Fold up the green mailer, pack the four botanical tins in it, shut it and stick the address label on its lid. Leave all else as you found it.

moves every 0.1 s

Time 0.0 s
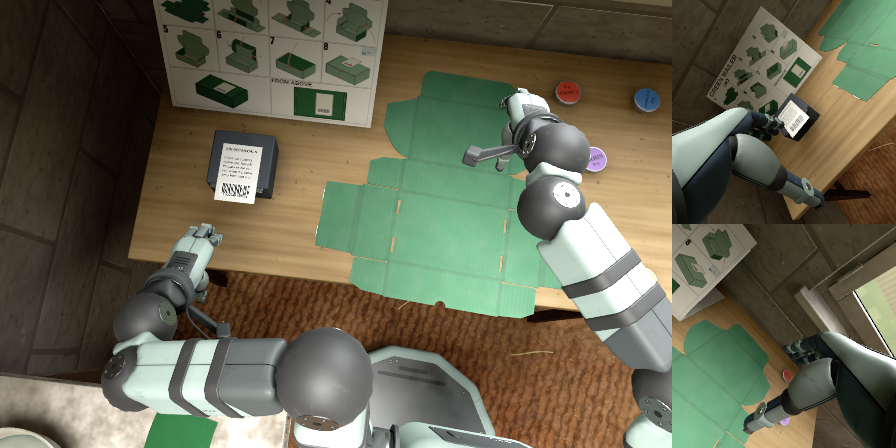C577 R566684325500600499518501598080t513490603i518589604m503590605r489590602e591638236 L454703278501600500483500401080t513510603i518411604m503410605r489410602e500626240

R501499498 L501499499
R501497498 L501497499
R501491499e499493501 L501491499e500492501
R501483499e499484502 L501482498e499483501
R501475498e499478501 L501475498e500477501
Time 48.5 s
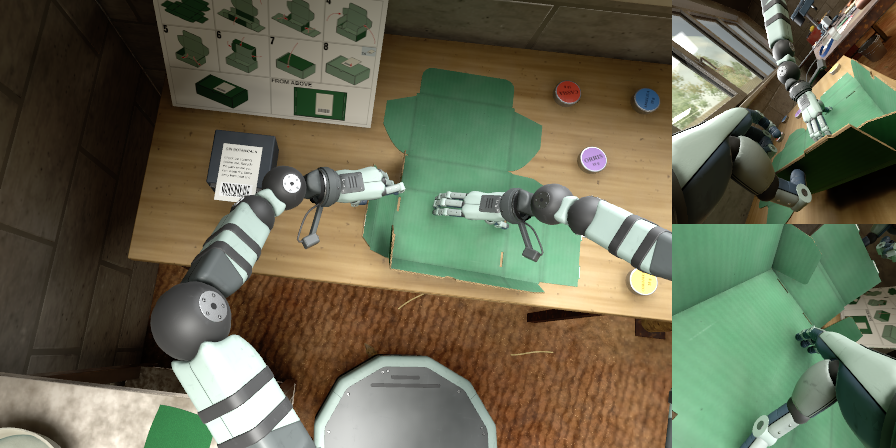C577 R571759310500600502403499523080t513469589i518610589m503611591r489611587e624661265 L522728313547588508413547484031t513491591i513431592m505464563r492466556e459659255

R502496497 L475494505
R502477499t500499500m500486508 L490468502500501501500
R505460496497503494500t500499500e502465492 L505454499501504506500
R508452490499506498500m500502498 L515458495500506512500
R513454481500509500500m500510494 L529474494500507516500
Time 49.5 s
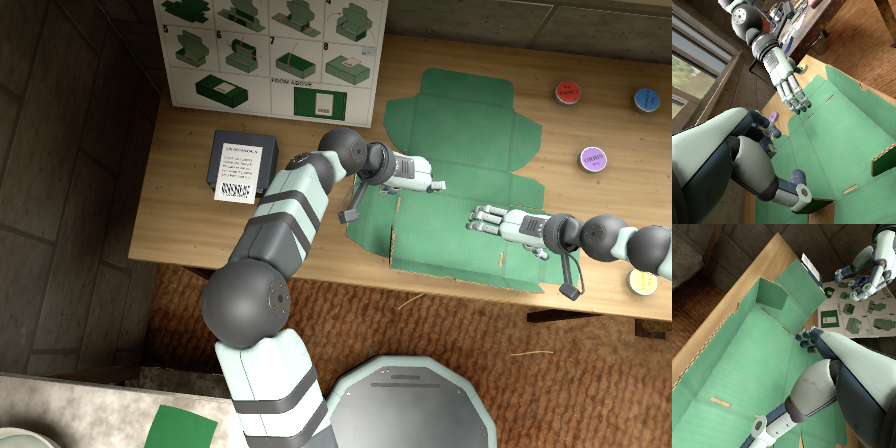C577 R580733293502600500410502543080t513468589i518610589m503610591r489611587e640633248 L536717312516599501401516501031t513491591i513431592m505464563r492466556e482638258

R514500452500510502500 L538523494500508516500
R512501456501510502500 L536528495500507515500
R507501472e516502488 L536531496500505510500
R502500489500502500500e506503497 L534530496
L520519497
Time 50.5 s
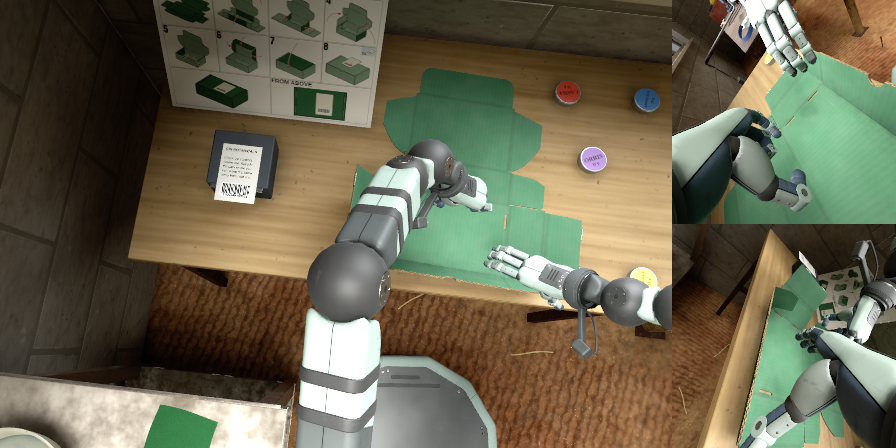C577 R586733274500600500417499556080t513468589i518610589m503610591r489611587e650632240 L559733309493600501401493512031t513491591i513431592m505464563r492466556e506645264

R499500500
L498499498
R499500500
R499500499
hold
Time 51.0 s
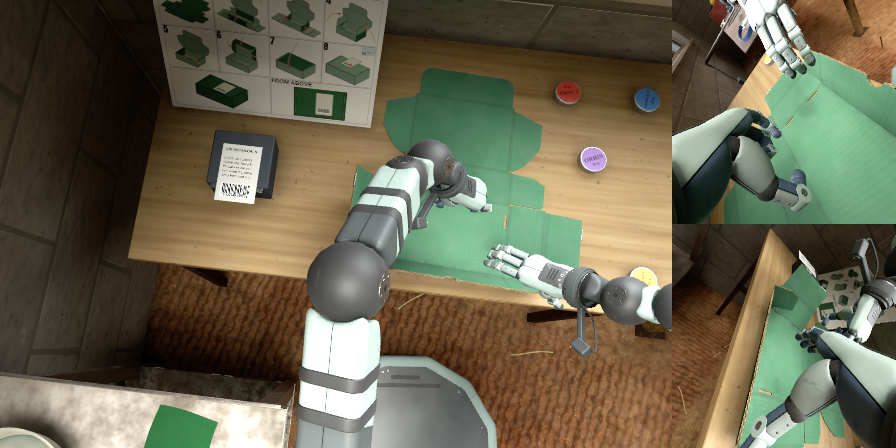C577 R586733274500600500417500556080t513468589i518610589m503610591r489611587e650632240 L559733309493600501401493512031t513491591i513431592m505464563r492466556e506644264

hold
Lt500500501i500498500
Lt501508506i500488503m499497509r500500505
Lt501519509i502474503m498477529r499494523
Lt500529504i504467499m498445532r497460540
Lt499532492i505473495m499433517r497436530
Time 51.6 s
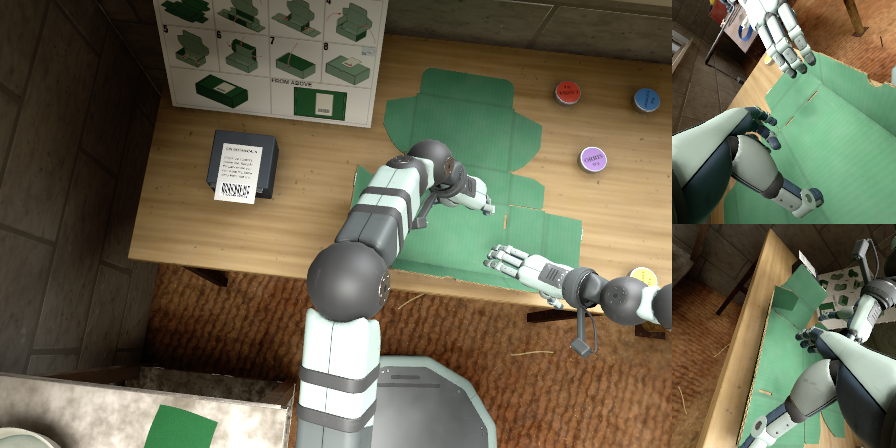C577 R586733274500600500417500556080t513468589i518610589m503610591r489611587e650632240 L559733309493600501401493512080t514515599i515400594m503428598r490446592e506644264

Li504485494m500452500r499436509
Lt499512491m500477494
Lm500491496r501484493
Lr500491495
Rt500501500i499499501 Lm500497498r500494496
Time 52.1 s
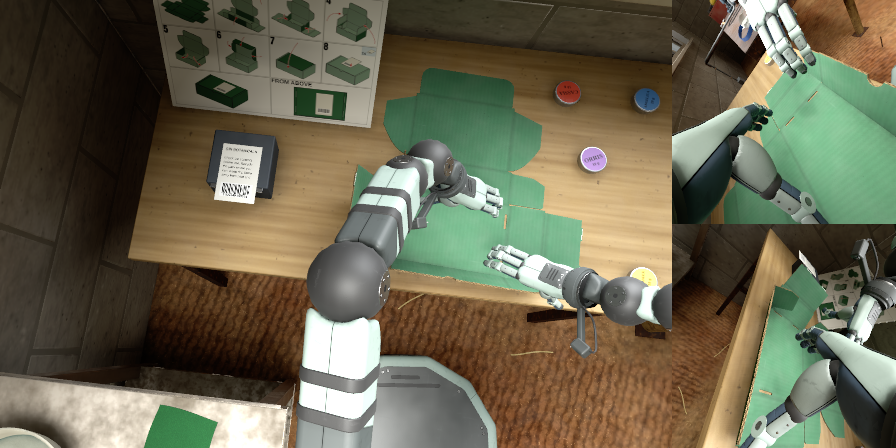C577 R586733274500600500417500556080t513468589i518610589m503610591r489611587e650632240 L559733309493600501401493512080t513531589i518390589m503391592r489392590e506644264

Rt500504505i498495506m500483506r500493505
Rt501511510i496488511m500453503r500464510
Rt500517512i496482512m501434481r501431491
Rt502516509i497483509m502448467r502436470
Rt501511505m501475472r503463463
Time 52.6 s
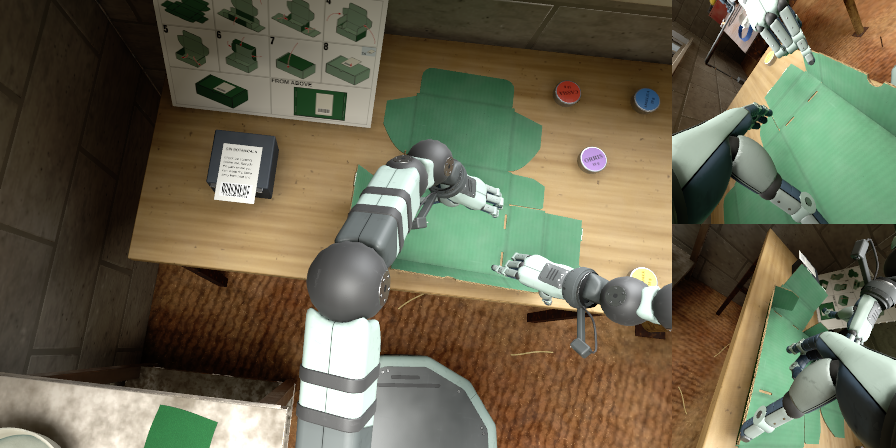C577 R586733274500600500417500556071t513484601i513591603m504544577r490544582e650632240 L559733309493600501401493512080t513531589i518390589m503389591r489389587e506644264

Rt499505502
Rm500498495
Rr500499495
Rr500500496
hold
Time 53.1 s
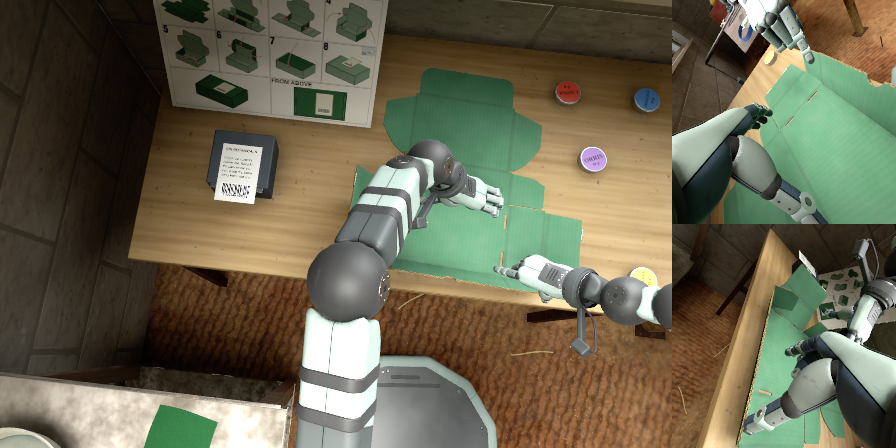C577 R586733274500600500417500556060t512489603i513587605m505537563r492534556e650632240 L559733309493600501401493512080t513531589i518390589m503389591r489389587e506644264

hold
hold
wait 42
R500504500 L499514499
R500510501 L499529499
R500518501 L500538499
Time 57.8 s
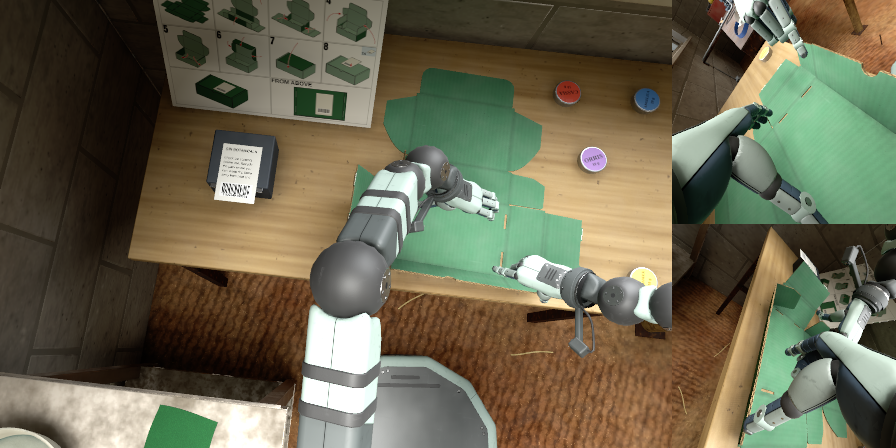C577 R586736275500600500417499556060t512489603i513587604m505537563r492534556e649634242 L559741309493600501401493512080t513531589i518390589m503389591r489389587e507649265

R499522500 L500537500
R499524499 L500537499
R500523498 L499535499
R500514498 L500526499
L500518499
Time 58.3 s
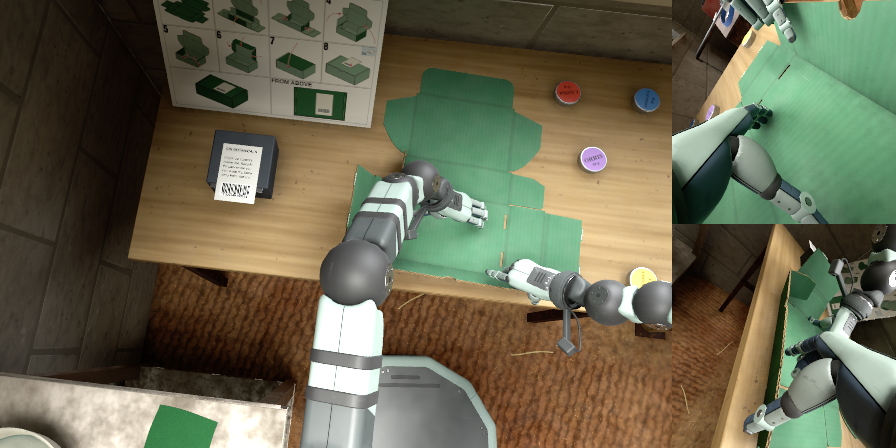C577 R586746274500600500417500556060t512489603i513587604m505537563r492534556e649642248 L559758310493600500401493512080t513531589i518390589m503389591r489389587e509663268

L500513499
R499499500500499500500 L498515497
R500499506500493500500 L499514497m499502503
R501499511500486500500
R501499513500482500500 Li500502502m499505506
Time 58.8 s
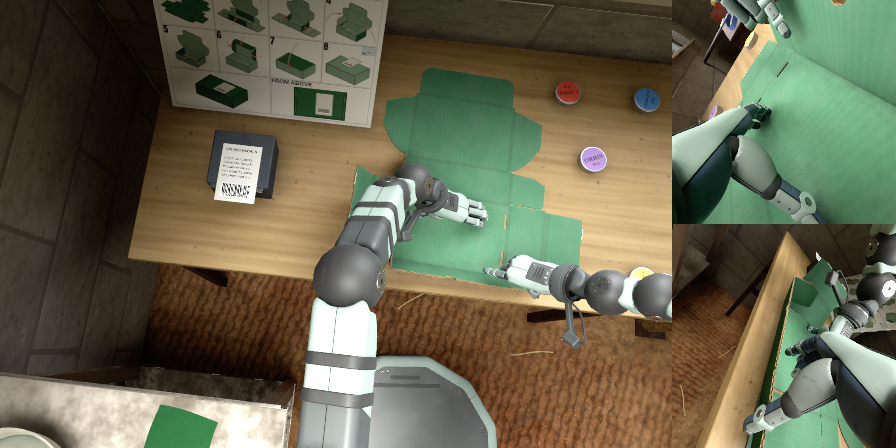C577 R586746277500600501410500544060t513489603i513587604m505537563r492534556e648642248 L559760310498600502401498512080t513531589i518388588m504386587r489389587e508667268

R501499513500482500500
R501499511500482500500t500501500 Li499503503m499506507
R501499509500482500500t499502501 Lm499506508
R500499509499482500500 Li499503503m499507508
R499498509499482500500 Lm498507508
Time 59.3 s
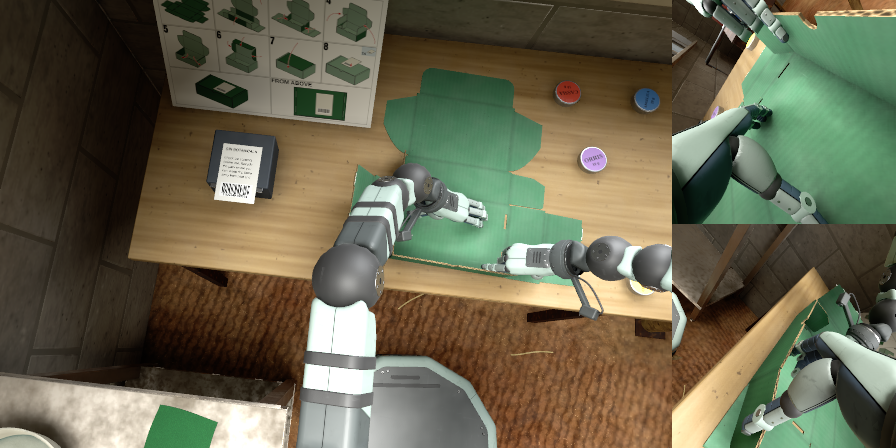C577 R586745282500600500401500513061t514488603i513587604m505537563r492534556e643642251 L559760310499600502401499512080t513531589i518389590m504387589r489389587e507667268

R497498509500481500500t498503501 Li499503502m498508507
R495498510500482500500i500502499 Lm498508507
R490498513500485500500 Lm498508507
R485499515500489500500 Lm498508507
R480502517499497500500
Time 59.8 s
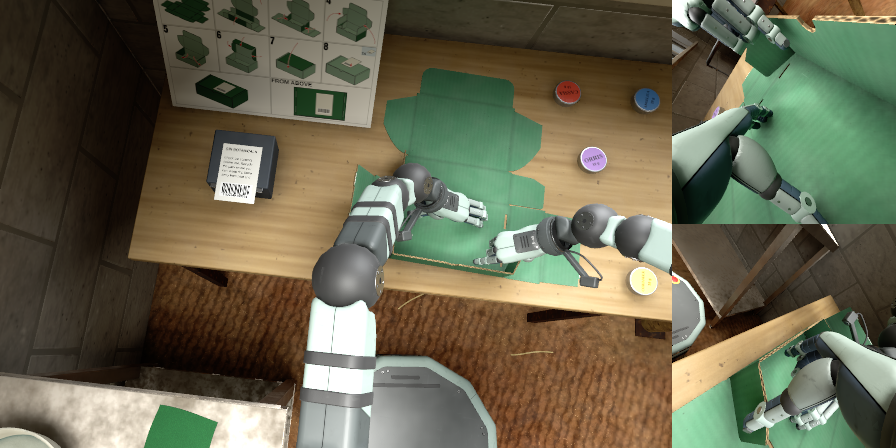C577 R581744288500600500401500487058t513490603i513586605m505537563r492534556e635643256 L559760310500600502401499512080t513531589i518390590m504388590r489389587e507667268

R475506518497504500500i500503499 Lm498509507
R473511514493507500500t498501500 Li499502501
R472514509490509500500
R475514504489512500500 Lm497509508
R479512500490514501500 Lm497510508
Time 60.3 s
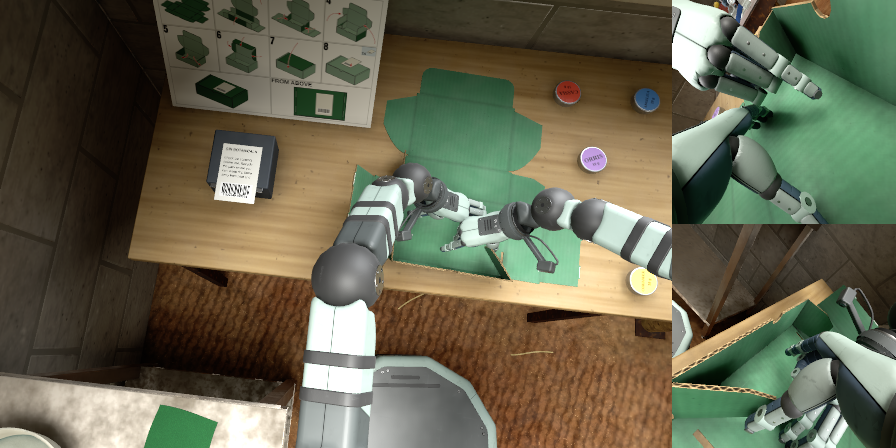C577 R568749293500599487400500501059t512490603i513587604m505537563r492534556e625652262 L559760310500600502401500512080t513531589i517391590m504388590r489389587e507667268

R483508494493515501500e502515503 Li500501500
R485505490496515501500e505507500
R491502492498510501500 Lm497511508
Rt501501500
Rt502501500 Li500499500
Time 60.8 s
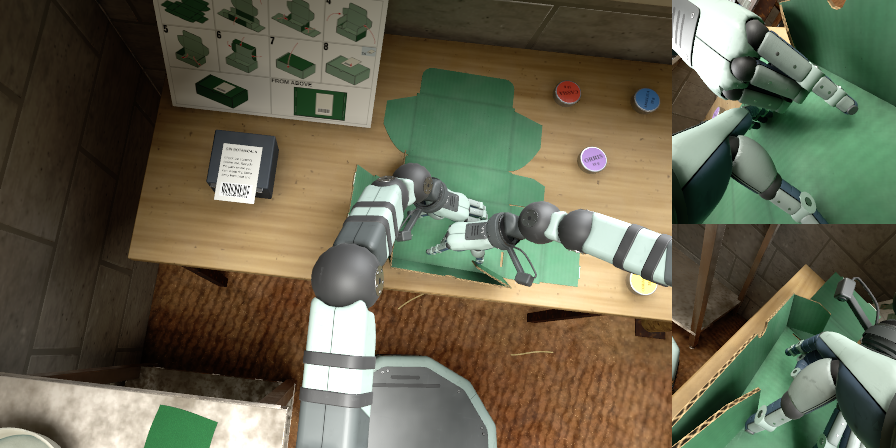C577 R561751290496598480402500520059t511490603i513587604m505537563r492534556e626656263 L559759310500600502401500512080t513531589i517391590m504388590r489389587e507667268

Lm497512508
Rt502501500
hold
Rt502501500
R502501500t502502500
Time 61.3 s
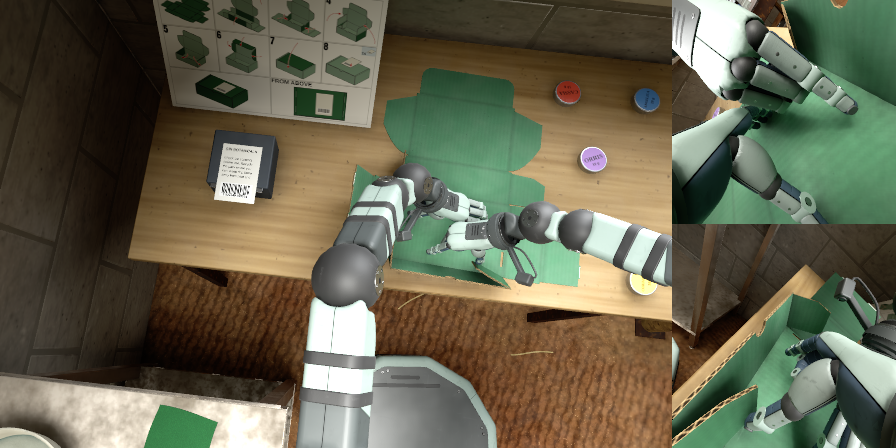C577 R561751290496598480402500520058t513491603i513587604m505537563r492534556e626656263 L559759310500600502401500512080t513531589i517390590m504388590r489389587e507667268

Rt502503500 Lm497513508
hold
Rt501502501
hold
hold
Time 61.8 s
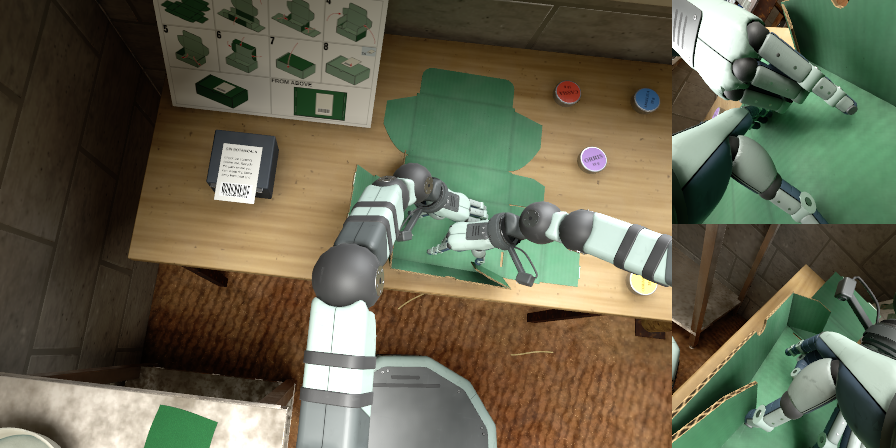C577 R562752290496598480402500520056t514493603i513587604m505537563r492534556e627656263 L559759310500600502401500512080t513531589i517390590m504389590r489389587e507667268

R501500501500499500500
R508499506501494500500 L499514497
R515497510503487499500t500500499 L499515497
R519493509506484499500t499500499 L498515497m496513508
R521490504509485500500
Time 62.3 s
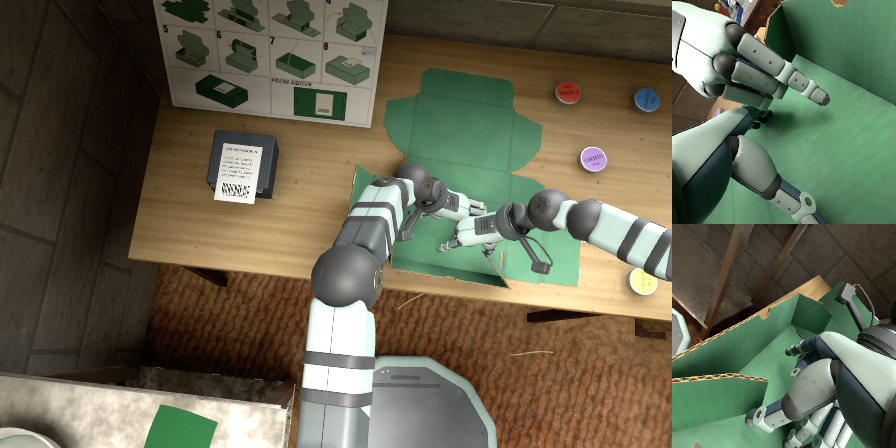C577 R567750293500599486400500502055t514494603i513587604m505537563r492534556e626654263 L559760310501600502401500513080t513531589i517390590m504389590r489389587e507667268

R527486497512487500500t499497501
R531482493513490501500t499500502i500498501 Li501500500
R525473495509496501500t500498500i500501500
R518467499505502500500t500501500i500499500
R518473505503506500500
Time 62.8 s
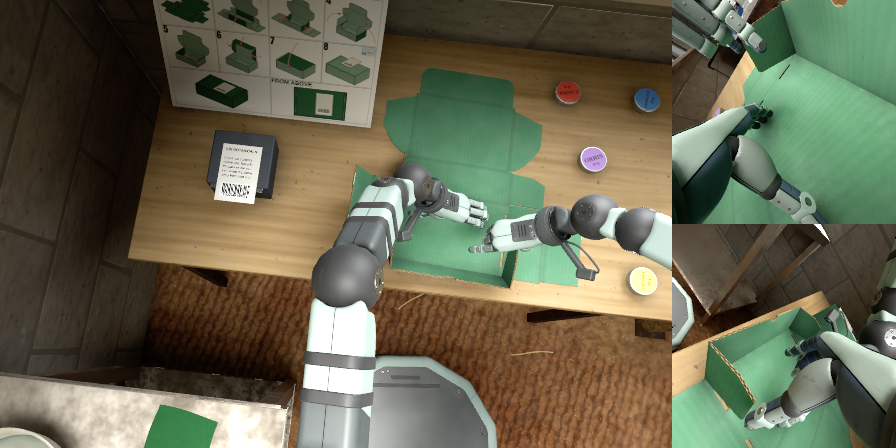C577 R579737292500600502400500494056t513492604i513585605m505537563r492534556e634641255 L559760310501600502401500513080t513531589i518390590m503389590r489389587e507668268

R523485510503509501500t500503501i500499501
R528494514503511501500t500504501i500499500
R530497515504512501500t500512502i500492502m501500499r500500499e520502490
R529500516504511501500t500503500i500499500e520505491 Lm497514509
R527502517504511501500t500502497i500498497
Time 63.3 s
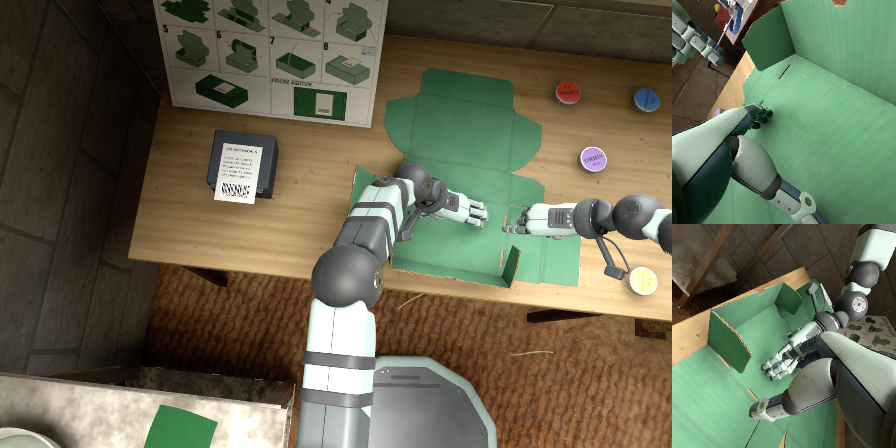C577 R593734299499600509401498513046t513500605i513580607m506537562r492534555e644639249 L559760310501600502401500513080t513531589i518390590m503389590r489389587e507668268

R525505520504511500500t500500495i500501498
R522508522504511500500t500503494i500500497m500500501
R518511524504511501500t500503494i500497494
R514513525504511501500t500504494i500496494
R511515526504512501500t500503495i500496494
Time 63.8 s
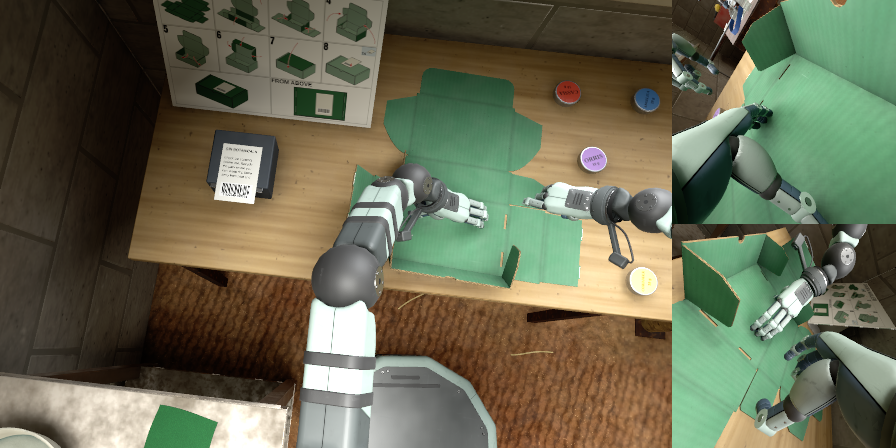C577 R603739311500599516406495533038t513505596i513575599m506537563r492534555e648645249 L559760310501600502401500513080t513531589i518390590m503389590r489389587e507668268

R509516526504512501500t500504495i500496494
R509518525504511501500t500503496i500496494
R508521524505510501500t500504499i500497500m500500499
R506532519503507500500t500512498i501488498m500500498r500500499
R504541513t500502499i500499499m499500500r500500501
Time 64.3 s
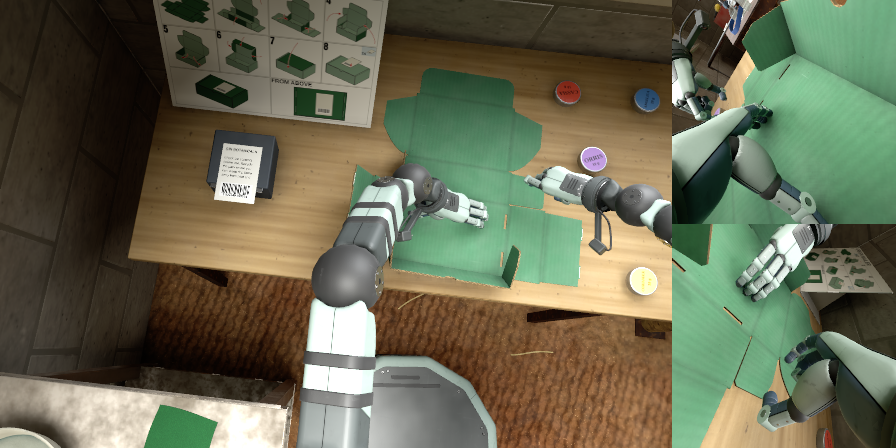C577 R606751323503598522412492547024t513514592i513565594m506537561r492534555e646656254 L559760310501600502401500513080t513531589i518390590m503389590r489389587e507668268

R502536507501501500500t500506499i501494497m500500499r500500499 Lm497514510
R500524503t500498499i500501498m500500501r500500501
R493511502t500496499i500503498
R487505501t499494500i499506500
R488505501t500495500i499505500 Lm496515509
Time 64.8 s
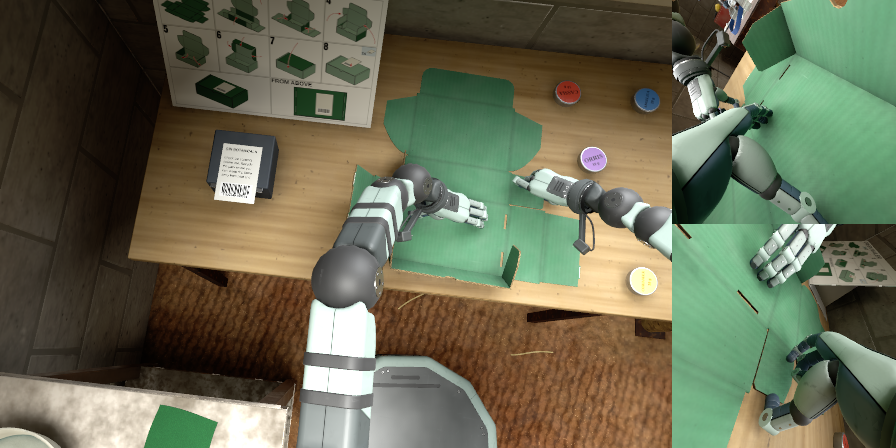C577 R604759324503597523413492548031t510509591i513569592m505537562r492534556e643664258 L559759310501600502401500512080t513531589i518390590m503389591r489389587e507668268

hold
Rt504499500
Rt504501500
Rt505502500i500499500 Lm497514508
hold
R497505499500499502500 Lm497513508
